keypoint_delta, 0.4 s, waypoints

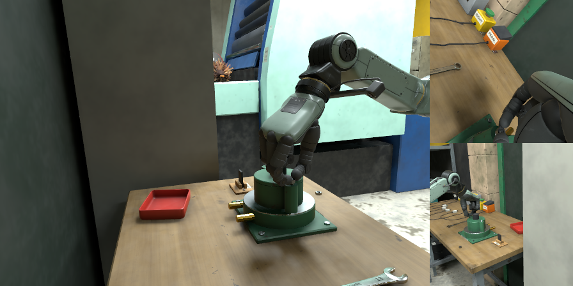R 129 194 515, -6 99 8, -80 0 -60, 2, tips 22 41 129, 25 70 130, 8 53 77, -13 50 68. Camera 1110, -1 21 98, 100 5 0

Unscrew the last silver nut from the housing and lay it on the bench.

R494501498514500494514500518t500501500i501496500m500499513r500498512
